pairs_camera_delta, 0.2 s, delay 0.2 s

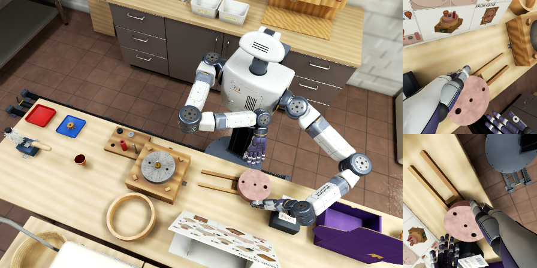R 250 143 1244, 2 96 -27, -5 27 96, 29, tips 55 104 74, 27 144 97, 4 153 102, -17 145 98, -40 123 85. L 279 242 1209, -22 -66 72, 49 -71 -50, 28, tips 56 -104 74, 26 -141 100, 4 -154 102, -18 -145 97, -39 -121 88. Base. Camera 2134, 4 -52 -85

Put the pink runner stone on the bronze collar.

R: position x=-1 y=+27 z=+25 rotation rx=-0.4 ry=-0.2 rz=+0.1 grip=-1 thumb thumb_x=+0 thumb_y=+0 thumb_z=+0 index index_x=+0 index_y=-1 index_z=+1 middle middle_x=+0 middle_y=+0 middle_z=+0 ring ring_x=+0 ring_y=-1 ring_z=+1 little little_x=+0 little_y=+0 little_z=+0 | L: position x=-2 y=+2 z=+27 rotation rx=-0.1 ry=+0.0 rz=-0.1 grip=+1 thumb thumb_x=+1 thumb_y=+1 thumb_z=+1 index index_x=+0 index_y=-3 index_z=-4 middle middle_x=+0 middle_y=+1 middle_z=+0 ring ring_x=+0 ring_y=+0 ring_z=+0 little little_x=-1 little_y=-2 little_z=-3 | base forward=+0 left=+0 turn_left=+0.0
